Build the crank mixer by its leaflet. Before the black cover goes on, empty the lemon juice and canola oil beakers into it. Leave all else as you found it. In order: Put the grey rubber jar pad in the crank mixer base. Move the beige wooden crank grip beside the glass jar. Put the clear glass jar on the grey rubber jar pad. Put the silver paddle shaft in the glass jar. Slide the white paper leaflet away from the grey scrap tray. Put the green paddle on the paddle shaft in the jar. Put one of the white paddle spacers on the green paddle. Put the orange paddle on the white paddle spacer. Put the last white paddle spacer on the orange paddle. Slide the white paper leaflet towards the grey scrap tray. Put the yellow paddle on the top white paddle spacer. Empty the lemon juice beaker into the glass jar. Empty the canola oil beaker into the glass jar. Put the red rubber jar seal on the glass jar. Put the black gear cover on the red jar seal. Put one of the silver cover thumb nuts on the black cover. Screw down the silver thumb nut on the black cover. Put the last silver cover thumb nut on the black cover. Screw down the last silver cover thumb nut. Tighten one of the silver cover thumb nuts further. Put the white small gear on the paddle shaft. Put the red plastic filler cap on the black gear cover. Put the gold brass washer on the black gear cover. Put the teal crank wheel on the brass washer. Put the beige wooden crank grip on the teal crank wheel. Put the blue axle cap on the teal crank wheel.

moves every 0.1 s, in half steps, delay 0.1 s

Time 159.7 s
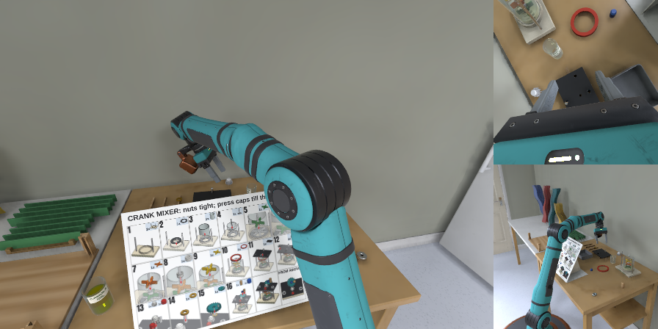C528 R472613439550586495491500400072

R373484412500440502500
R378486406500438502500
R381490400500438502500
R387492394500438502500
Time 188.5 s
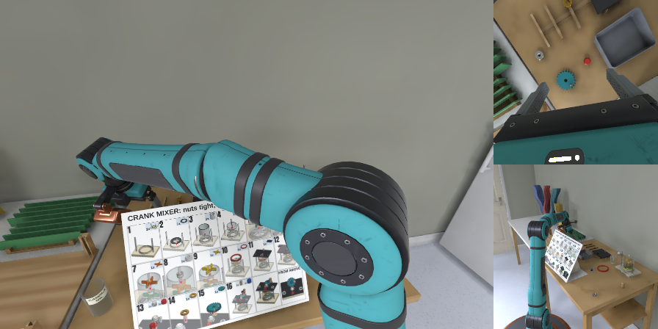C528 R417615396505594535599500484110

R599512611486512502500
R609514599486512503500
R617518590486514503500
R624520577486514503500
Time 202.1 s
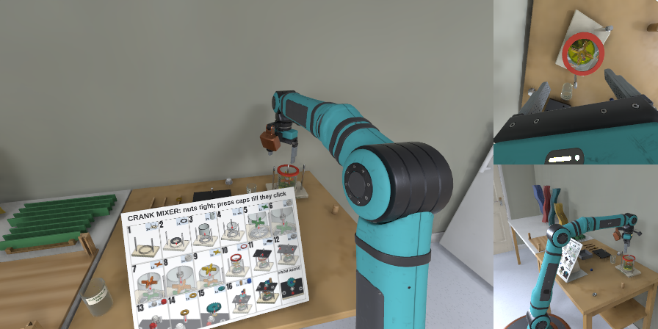C528 R534605462500600500568500427094

R380510489502604501460
R380518487500604500474
R381522489500604500500
R380526487500604500500
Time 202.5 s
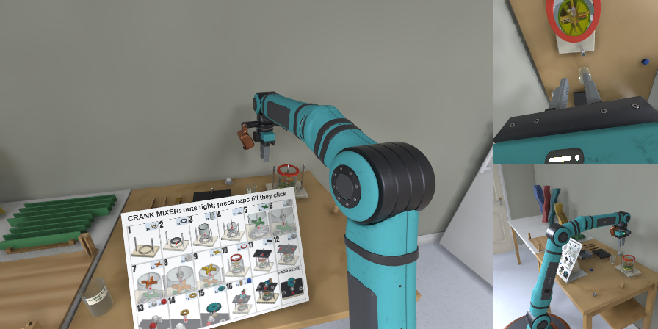C528 R516606460500600500520500402028

R381530488502604502500
R381532486502604502500
R381538487502604502500
R381542488501606502500
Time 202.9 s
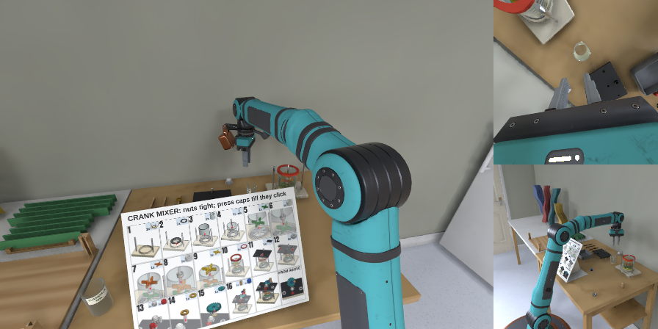C528 R495611459501600500459500409028

R380546487501606502500
R382548487501604502500
R384556487501602501500
R390562488500598500500
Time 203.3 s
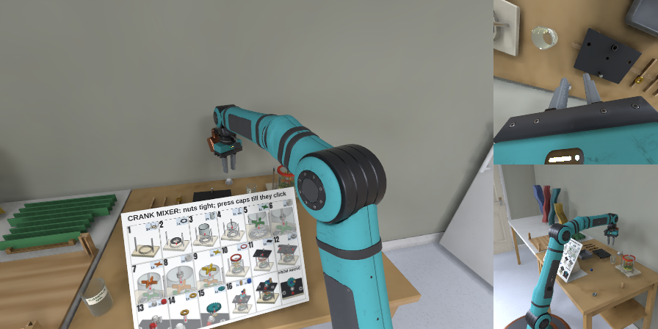C528 R478618457500600500421500438028

R409564489500580500500
R434560492499558502500
R462540495501534502500
hold
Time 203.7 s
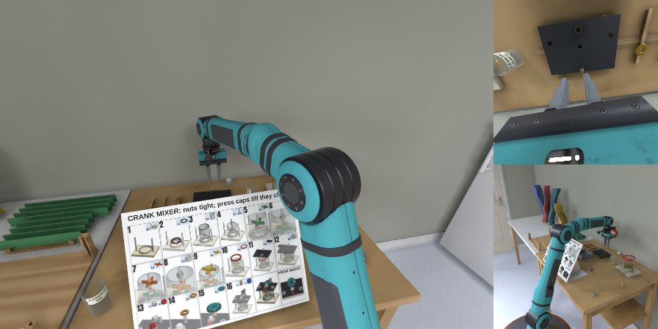C528 R463628456501600500402501479028

R494506497
R500500498500502500500
hold
hold
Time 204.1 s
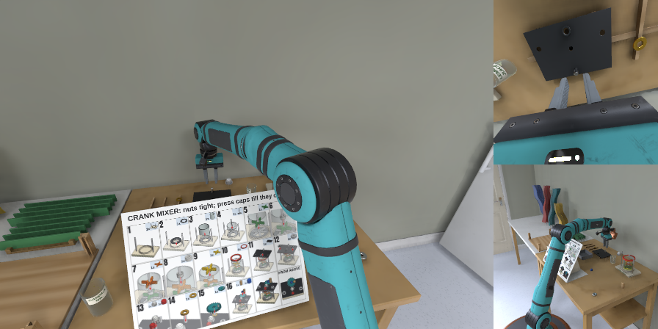C528 R461631456500600500401500487028

hold
hold
hold
hold
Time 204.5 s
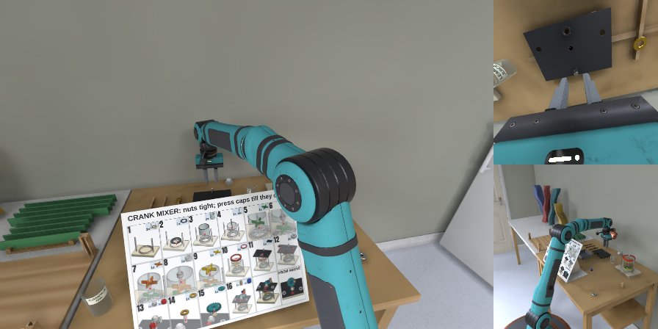C528 R461631456500600500401500487028

hold
hold
hold
hold
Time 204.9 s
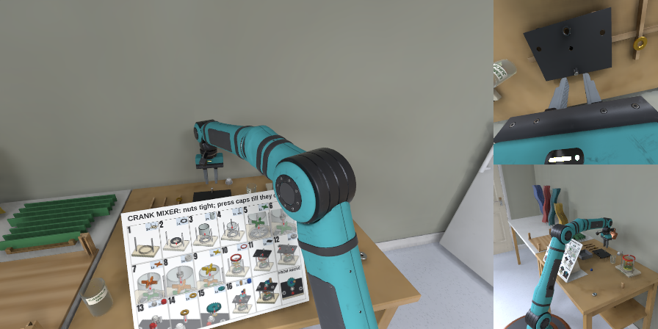C528 R461631456500600500401500487028

hold
hold
hold
hold
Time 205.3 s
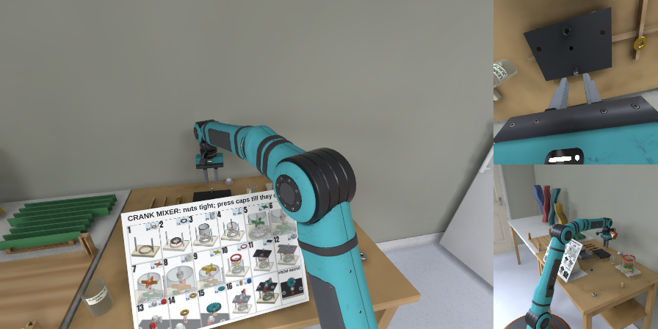C528 R461631456500600500401500487028

hold
hold
R500500498
R500514498
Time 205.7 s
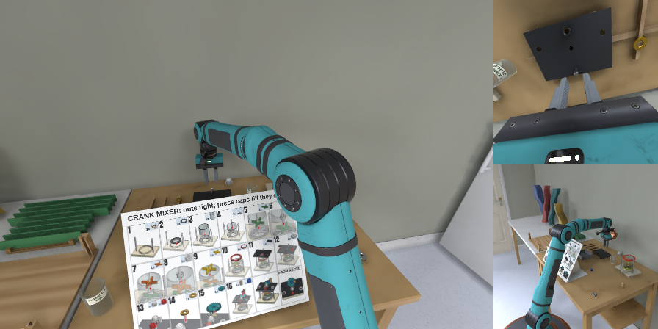C528 R461631456500600500401500487028

R501530496
R501542496
R500548498
R500548498
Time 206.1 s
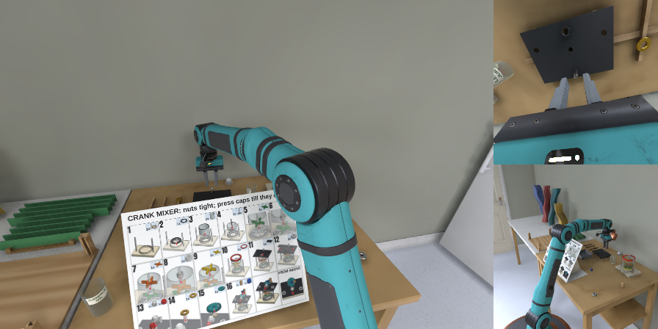C528 R461635456500600500401500487028

R500544498
R500530498
hold
hold
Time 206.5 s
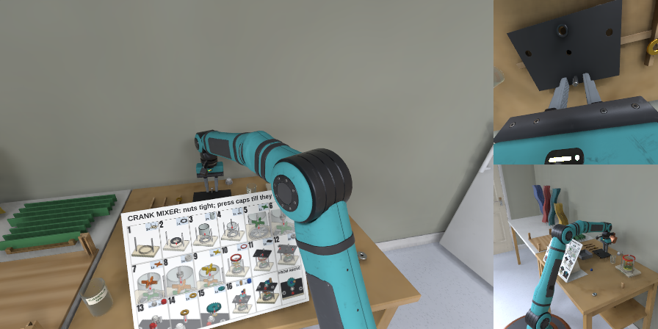C528 R461642456500600500401500487028

hold
R502498498500500500472
hold
hold
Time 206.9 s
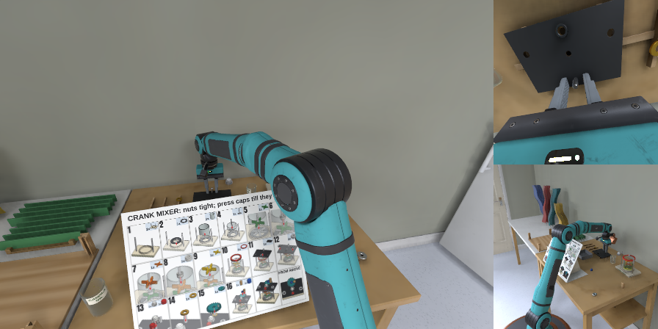C528 R461643456500600500401500487020

hold
R502494498
R502480498
R502462498
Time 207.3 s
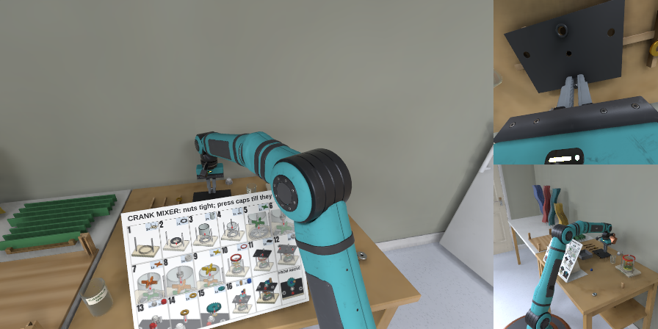C528 R461643456500600500401500487009

R502438498
R502424498
R502424498
R500432498
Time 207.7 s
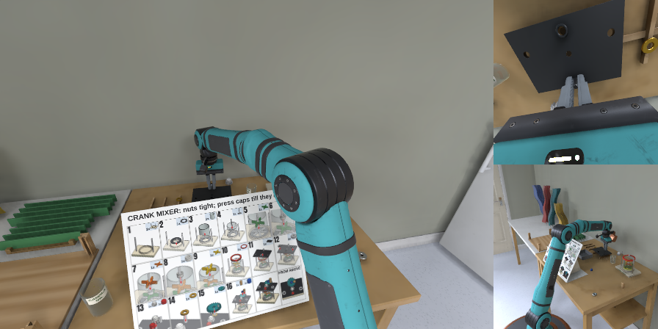C528 R461636456500600500401500487009

R500454498
hold
hold
hold
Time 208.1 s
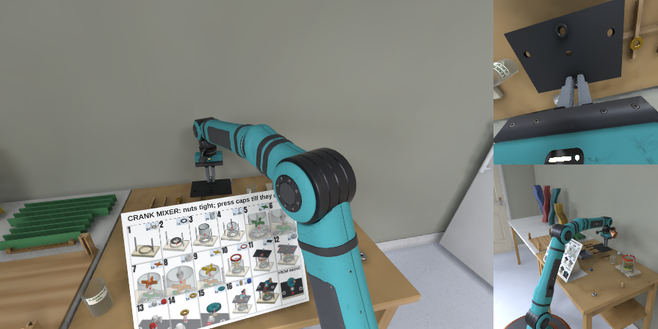C528 R461628456500600500401500487009

hold
hold
hold
hold
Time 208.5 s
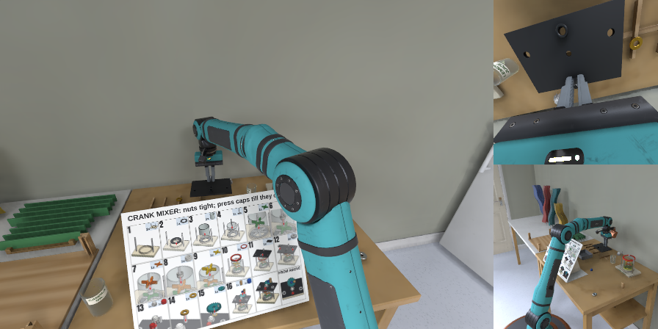C528 R461628456500600500401500487009

hold
hold
hold
hold
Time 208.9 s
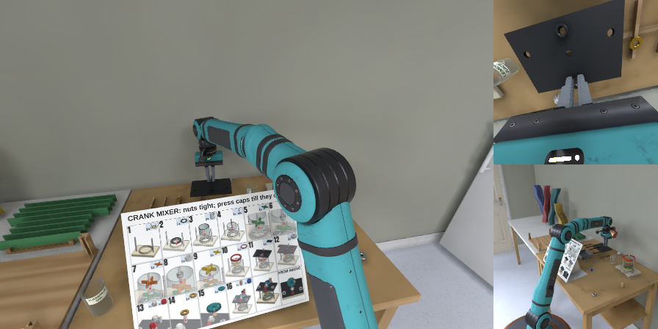C528 R461628456500600500401500487009

R516474500
R536452505
R569430513
R598420519
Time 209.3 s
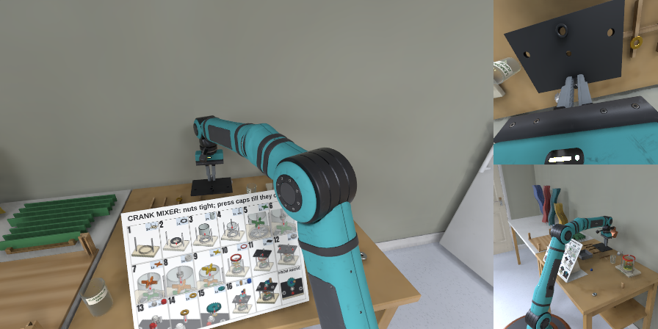C528 R462626456500600500401500487009

R620422524500502500500
R635424528
R641430529
R645436531
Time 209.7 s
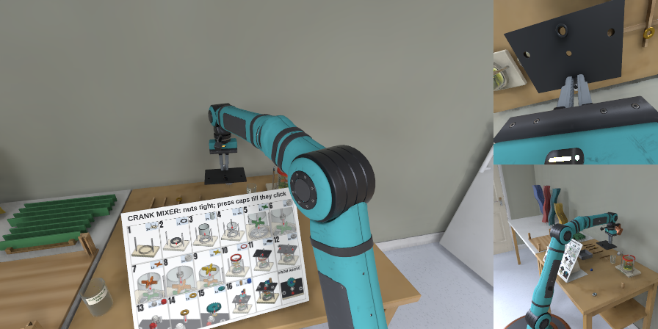C528 R481613460500600500401500487009

R647442531
R649448531500502500500
R651454531
R653458533
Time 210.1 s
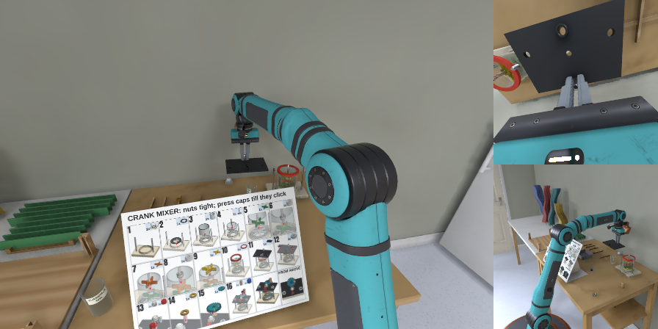C528 R503605465499600500401499488009

R655466533
R653474532500502498500
R647490531
R634504528
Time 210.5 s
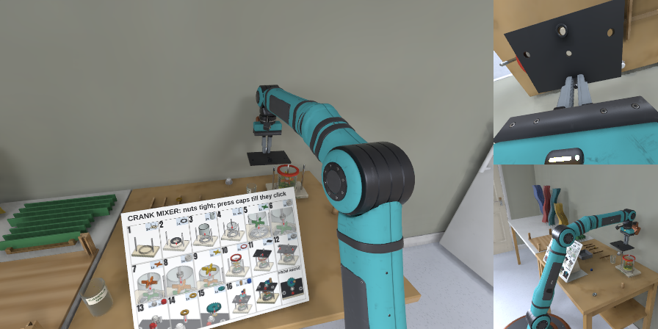C528 R523601470499600500401499489009

R604524522
R571536514
R540530506
hold
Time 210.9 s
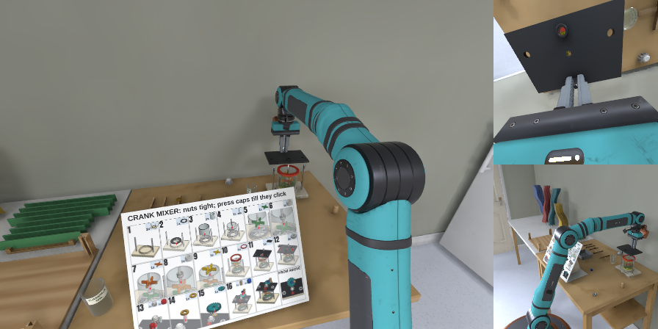C528 R541603474500600500401500489009

hold
hold
hold
R500498498
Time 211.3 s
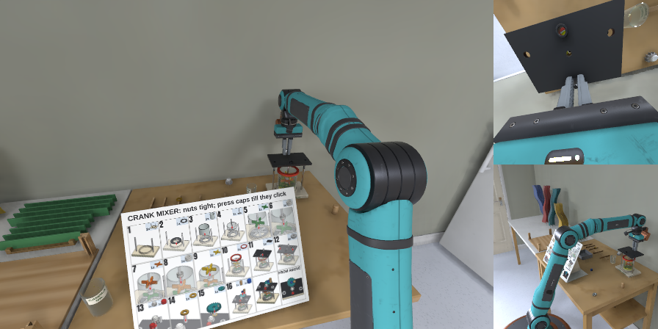C528 R543606475500600500401500489009

hold
hold
hold
hold
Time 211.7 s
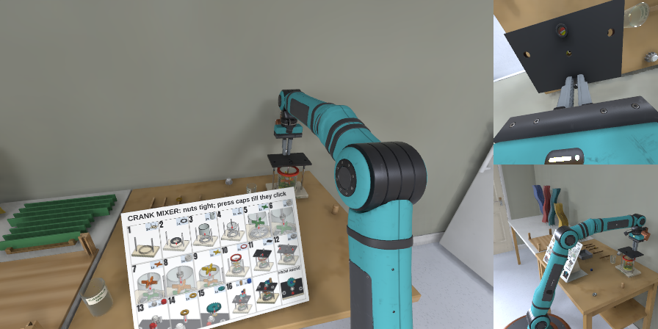C528 R543606475500600500401500489009

hold
hold
hold
hold
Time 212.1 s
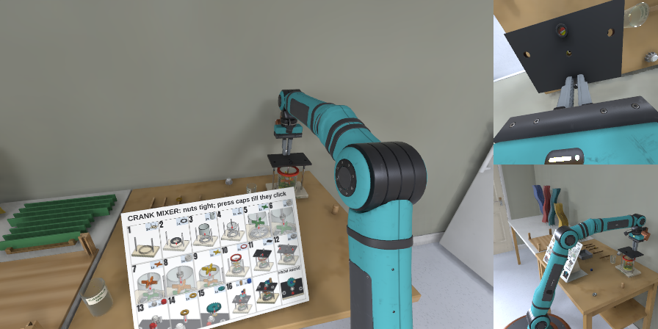C528 R543606475500600500401500489009

hold
hold
R502508498
R502522498
